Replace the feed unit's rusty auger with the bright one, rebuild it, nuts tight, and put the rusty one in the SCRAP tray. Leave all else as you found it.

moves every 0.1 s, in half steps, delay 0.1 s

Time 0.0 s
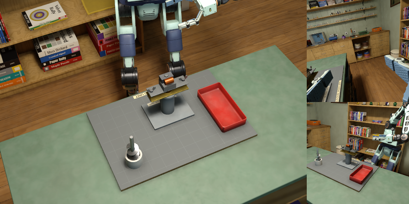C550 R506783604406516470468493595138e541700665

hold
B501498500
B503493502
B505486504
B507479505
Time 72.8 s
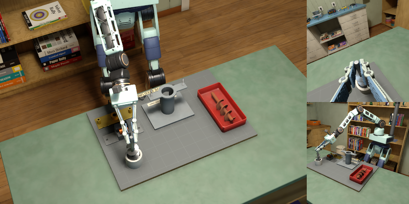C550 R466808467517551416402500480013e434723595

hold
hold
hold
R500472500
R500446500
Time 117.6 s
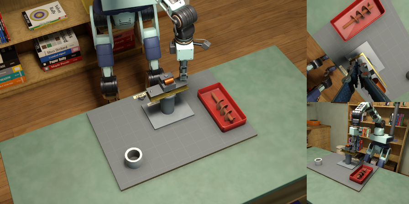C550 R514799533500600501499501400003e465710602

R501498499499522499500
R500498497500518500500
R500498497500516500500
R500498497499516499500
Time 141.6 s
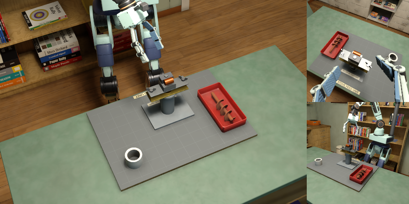C550 R485772539546571447442478421104e427677647

R496502525489528470500
R498496515493516480500
R498496504496506490500
hold
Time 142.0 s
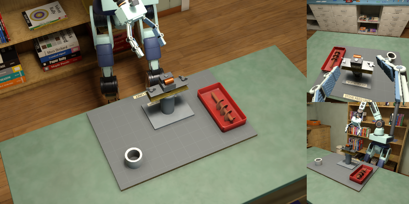C550 R485772543547560436429483432104e410683649

hold
hold
hold
hold
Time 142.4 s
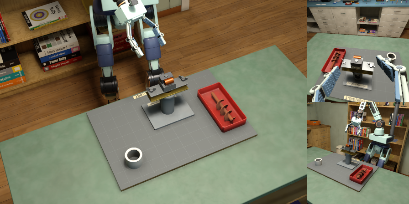C550 R485772543548560436429483432104e410683649

hold
hold
hold
hold
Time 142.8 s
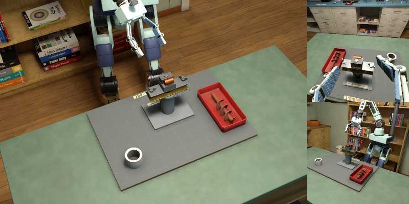C550 R485772543548560436429483432104e410683649

hold
hold
hold
hold
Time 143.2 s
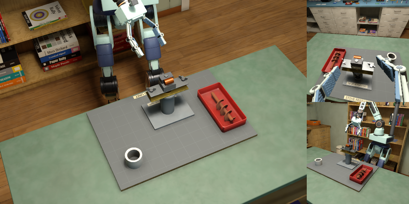C550 R485772543548560436429483432104e410683649

done
